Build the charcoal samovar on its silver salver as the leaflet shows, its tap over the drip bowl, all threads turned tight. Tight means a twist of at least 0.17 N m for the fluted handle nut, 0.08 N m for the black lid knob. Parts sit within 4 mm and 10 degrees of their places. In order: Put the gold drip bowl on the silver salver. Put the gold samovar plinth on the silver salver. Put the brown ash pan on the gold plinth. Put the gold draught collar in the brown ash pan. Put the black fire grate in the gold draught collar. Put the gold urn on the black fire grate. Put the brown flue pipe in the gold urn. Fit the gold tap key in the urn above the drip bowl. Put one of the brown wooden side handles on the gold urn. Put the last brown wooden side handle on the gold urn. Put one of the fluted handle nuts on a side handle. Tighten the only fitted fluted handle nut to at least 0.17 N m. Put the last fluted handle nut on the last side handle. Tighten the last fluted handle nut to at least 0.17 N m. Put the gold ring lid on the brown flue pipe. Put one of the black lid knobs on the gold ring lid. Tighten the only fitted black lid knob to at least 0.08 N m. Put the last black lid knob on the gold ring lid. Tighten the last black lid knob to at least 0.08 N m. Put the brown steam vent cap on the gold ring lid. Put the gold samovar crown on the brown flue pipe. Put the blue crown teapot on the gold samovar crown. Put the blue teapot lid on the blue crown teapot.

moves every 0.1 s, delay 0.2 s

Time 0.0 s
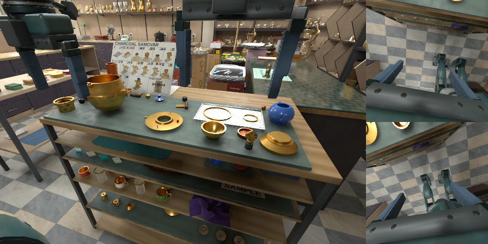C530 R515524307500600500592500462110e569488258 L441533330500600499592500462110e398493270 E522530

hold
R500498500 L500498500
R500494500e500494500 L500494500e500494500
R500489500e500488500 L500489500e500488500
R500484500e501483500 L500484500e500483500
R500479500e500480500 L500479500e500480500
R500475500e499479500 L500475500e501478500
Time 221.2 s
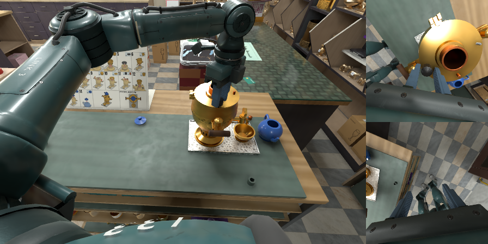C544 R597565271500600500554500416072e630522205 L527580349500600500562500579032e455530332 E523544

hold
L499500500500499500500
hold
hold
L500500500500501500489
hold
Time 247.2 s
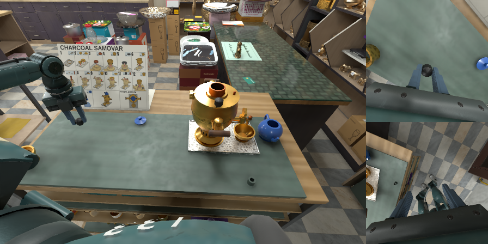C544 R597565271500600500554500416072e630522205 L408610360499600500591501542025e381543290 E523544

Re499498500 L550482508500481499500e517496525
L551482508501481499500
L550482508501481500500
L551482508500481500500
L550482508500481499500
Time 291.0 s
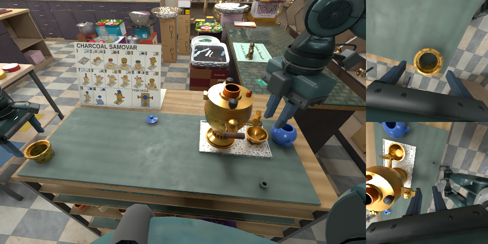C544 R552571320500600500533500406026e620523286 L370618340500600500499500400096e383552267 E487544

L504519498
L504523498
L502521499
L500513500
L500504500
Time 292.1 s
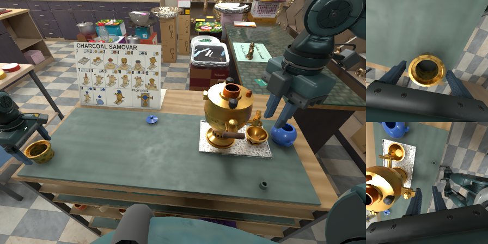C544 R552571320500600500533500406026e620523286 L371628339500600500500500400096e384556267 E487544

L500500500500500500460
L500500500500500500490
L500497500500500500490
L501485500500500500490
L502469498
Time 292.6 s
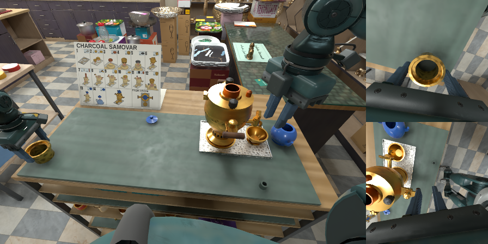C544 R552571320500600500533500406026e620523286 L371628339500600500500500400079e384556267 E487544

L504457493e488479488
L506452489e487477486
L507450487e488479485
L508450487e489479484
L508449486
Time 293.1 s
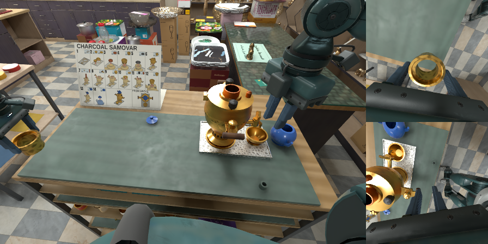C544 R552572320500600500533500406026e620523286 L373608336500600500499500400079e379549262 E487544

R500499500 L508449486
L509449486
L509450487
L508449487500499500500
L508451487e500481495
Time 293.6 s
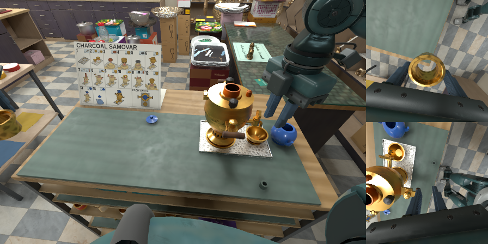C544 R552571320500600500533500406026e620523286 L378579328500600500499500400079e375538255 E487544

L507459489e501483497
L506470492e501489497
L503485496e501494499
L501495499
hold
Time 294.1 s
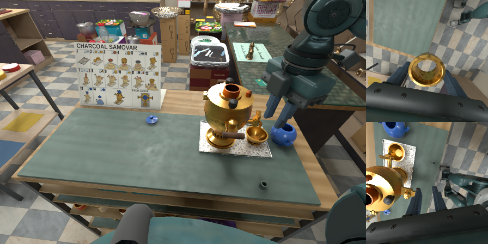C544 R552571320500600500533500406026e620523286 L382558322500600500500500400079e375530252 E487544

hold
B500499499
B499495490
B497488474
B494480458
B492474448
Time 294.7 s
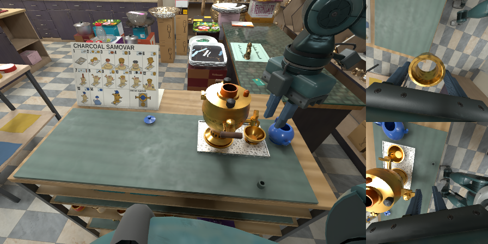C544 R553571320501600500533500406026e619523288 L382558322500600500500500400079e375529251 E487544

B492473445
B493476451
B495483464
B497491481
B499495490
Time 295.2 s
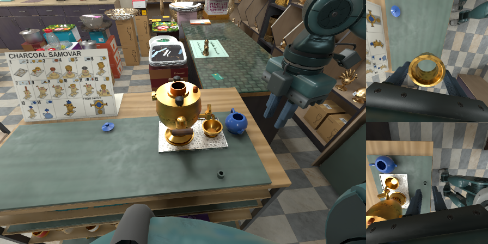C544 R552571320500600500533500406026e617523288 L382557322499600500500500400079e373529250 E487544

B500492483
B500484467
B499476453
B499472447
B499474449
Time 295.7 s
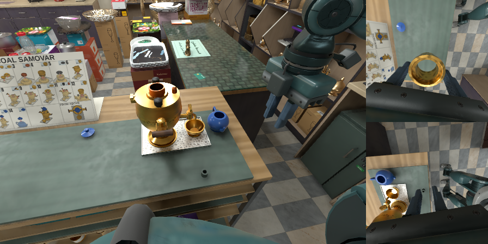C544 R553571320501600500533500406026e618523288 L382558322500600500500500400079e374529250 E487544

B499478457
B500486472
B500494487
B501495489
L497500499 B503488475
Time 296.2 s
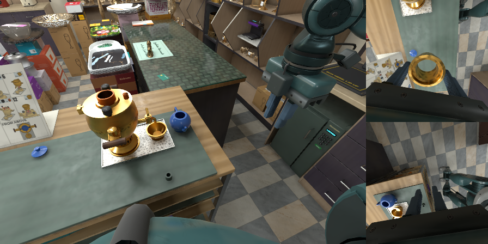C544 R552571320500600500533500406026e618523287 L382557322499600500500500400079e374529252 E487544

B504479458
R505502502500500501500 B505474447
B505473445
B505475450
B504481463
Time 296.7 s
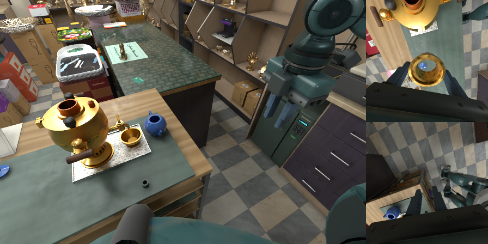C544 R552571320500600500533500406026e616523288 L382557322500600500500500400079e372529248 E487544

B502491480
hold
hold
hold
hold
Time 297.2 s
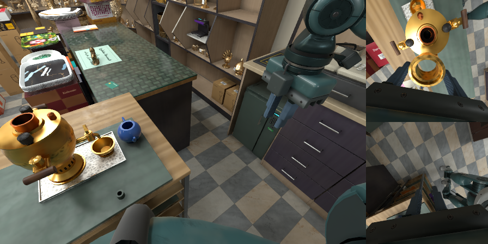C544 R552571320500600500534500406026e620523286 L382558322500600500500500400079e375529253 E487544

hold
hold
hold
hold
hold
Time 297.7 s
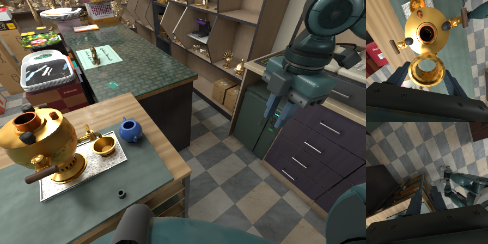C544 R553571320500600500533500406026e620523286 L382558322500600500500500400079e375529252 E487544

L514501502500510500500
L530504503500521500500
L541505505500528500500e505497509
L544506505500530500500e507492511
L535510504500524500500e505496508
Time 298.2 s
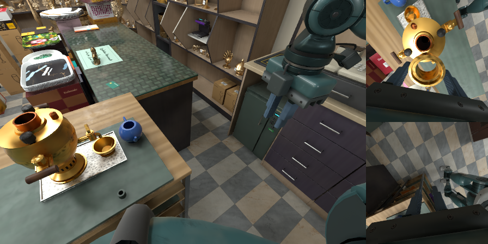C544 R553571320500600500533500406026e620523286 L390559323500600500479500402079e376529254 E487544

L522512502500515500500
L509509501500507500500
L502502500500502500500
hold
hold
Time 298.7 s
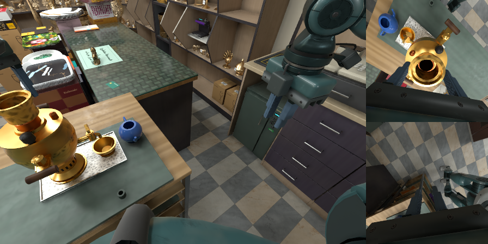C544 R553571320500600500533500406026e620523286 L404564325499600500449500414079e378528257 E487544

hold
hold
L495502502
L492504504
L492506503
L495507502
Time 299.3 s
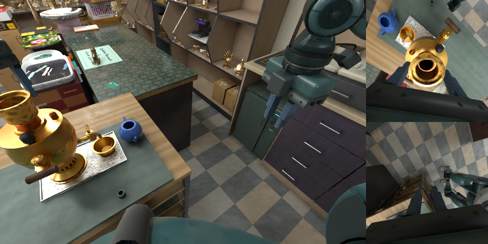C544 R552571320500600500533500406026e620523286 L402564325500600500449500414079e377529257 E487544

L497510501
L499513500
L500514500
L500514500
L500508500
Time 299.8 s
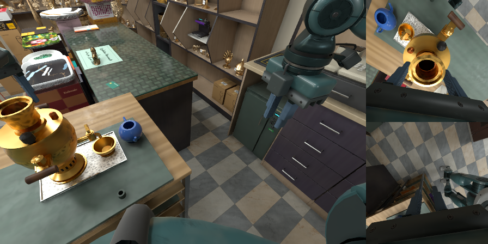C544 R552571320500600500533500406026e620523286 L400570326500600500449500414079e377531257 E487544

hold
hold
L500502499499500500528
hold
hold
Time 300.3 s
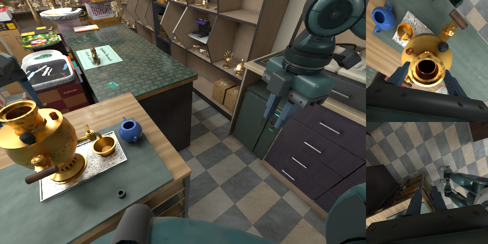C544 R552571320500600500533500406026e620523286 L400572326500600500449500414079e376532257 E487544

hold
hold
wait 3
L500497500
L500485500
L501472501
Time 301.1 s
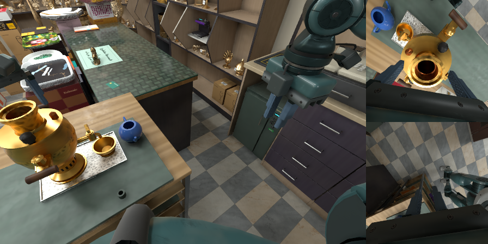C544 R552571320500600500533500406026e620523286 L400573326500600500449499414107e376533257 E487544

L506465504500502500500
L513467509500504500500
L526484518500507500500e517487521
L537503526500510500500e522493528
L542512530500511500500e526499532
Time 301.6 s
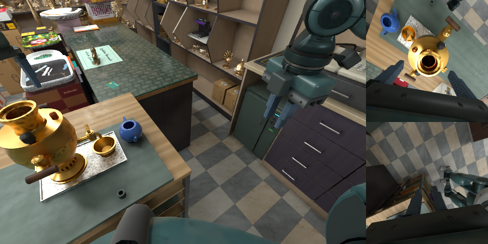C544 R552571320500600500533500406026e620523286 L403559328500600500446500416107e380527261 E487544

L544514531500511500500
L544513531500511500500
L543513530501511500500
L542514529501512500500
L540517528500511500500
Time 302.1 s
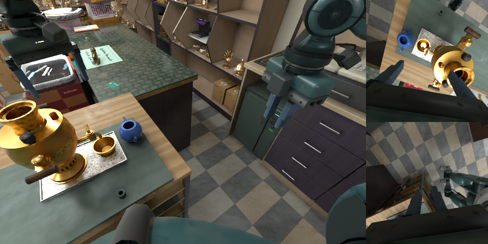C544 R552571320500600500533500406026e620523286 L425564344500600499430499428107e395526278 E487544

L537524526500510500500e537507520
L532531522501508500500
L523536517501506500500
L516541512500505500500
L509544507500503500500
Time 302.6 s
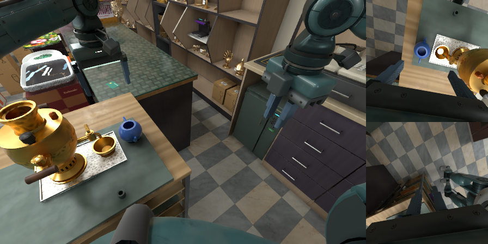C544 R552571320500600500533500406026e620523286 L447575359500600499418500443107e416530291 E487544

L505545503501501500500
L502544501
L500543500e500519500
L499537500e501515500
L500530500
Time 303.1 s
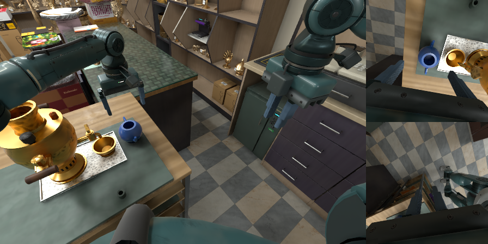C544 R552571320500600500533500406026e620523286 L452599362500600500415500447107e421543294 E487544

L500517500500501500500
hold
hold
hold
hold
